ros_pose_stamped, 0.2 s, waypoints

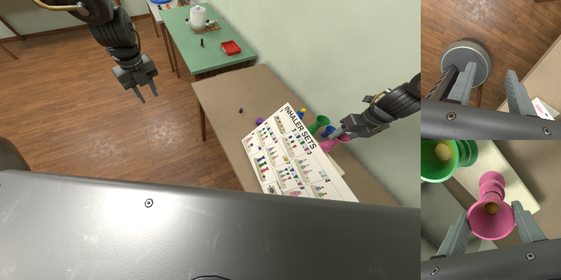R 439 -492 1045, 1 1 -100, 0 -100 -1, 55. L 471 262 1171, 0 0 -100, 71 -71 0, 40. Camera 114 7 1540, 47 4 -88, 9 -100 0
right_pose: {position: {x: 0.4394, y: -0.4923, z: 1.0449}, orientation: {x: -1.000, y: -0.001, z: -0.004, w: 0.004}}
right_gripper: {position: 0.0551}
left_pose: {position: {x: 0.4707, y: 0.2618, z: 1.1711}, orientation: {x: 0.924, y: 0.383, z: 0.001, w: 0.001}}
left_gripper: {position: 0.0399}

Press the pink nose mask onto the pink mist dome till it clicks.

right_pose: {position: {x: 0.4391, y: -0.4938, z: 1.0353}, orientation: {x: -1.000, y: 0.000, z: -0.001, w: -0.003}}
right_gripper: {position: 0.0731}
left_pose: {position: {x: 0.4712, y: 0.2604, z: 1.1708}, orientation: {x: 0.924, y: 0.383, z: 0.001, w: 0.001}}
